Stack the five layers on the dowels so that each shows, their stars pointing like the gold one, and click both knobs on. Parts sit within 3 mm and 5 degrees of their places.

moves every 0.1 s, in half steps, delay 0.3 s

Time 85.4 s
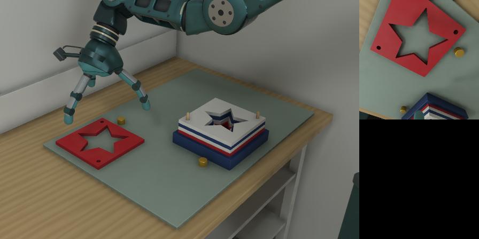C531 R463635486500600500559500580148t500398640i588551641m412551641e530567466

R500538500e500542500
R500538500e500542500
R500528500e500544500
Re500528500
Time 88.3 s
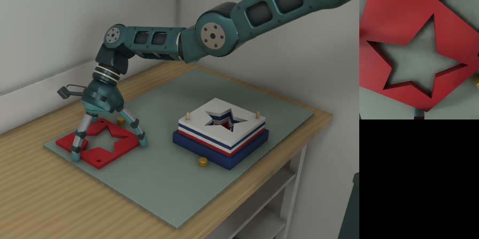C531 R463658485499600500559501581148t500408647i582547647m418547646e527579467

Rm513493506
Rm514493506
R503500501
R503486501e500482500
R501468502e498460501
R498452501e498450501
R501452497e501456497
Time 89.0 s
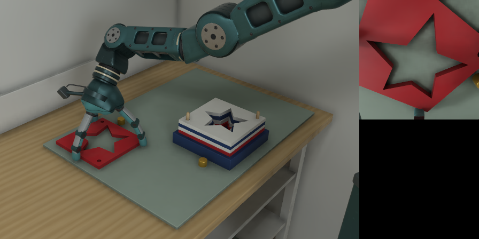C531 R463658485499600500559501581148t500409648i581547647m419547647e527579467

R501456497m514493506e497454499
R502470499m514494506e498466501
Ri487493506m514494506e498486501
Ri487493506m514494506
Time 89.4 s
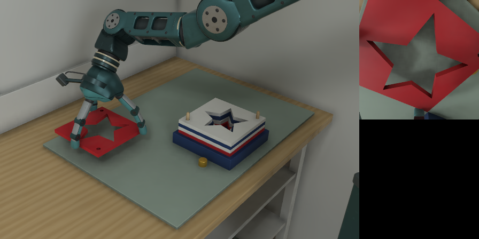C531 R463648485500600500559500581148t500409648i581547647m419547647e527571467

Ri487493506m514494506
Ri486493506m514494506
Ri486493506m514494506
R500494500i486493506m514494506
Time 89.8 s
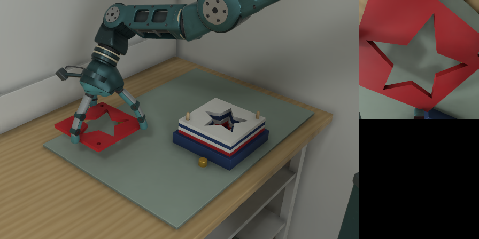C531 R463646485500600500559500581148t500409648i581547647m419547647e527566467

R502478499501502502500i487493506m514494506
R506464500501504504500i487493506m514494506
R515454500504508509500t501505502i486493506m514495506
R524452501506512515500t501505502i486493506m514495506
R539454500508520520500t501505502i486493506m514495506
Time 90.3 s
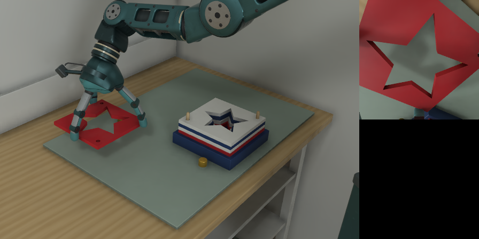C531 R463643485499600500559500580148t500409648i581547647m419547647e528568466

R549456500510526524500t501505502i486493506m515495506
R566462499509534529500t501505502i486493506m515495506
R584468501506544532500t501505502i486494506m515495506
R600476501502554527500t501505502i486494506m515495506
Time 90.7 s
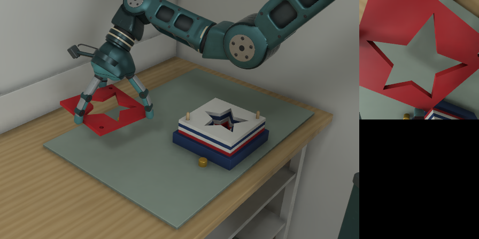C531 R469634486488599506567504574148t500409648i581547647m419547647e540582461

R606482501496560521500t501505502i486494506m515495506
R608490502491562514500t501505502i486494506m515495506
R608500502486564508500t501505502i486494506m515495506
R607508503484564504500t501505502i486494506m515495506
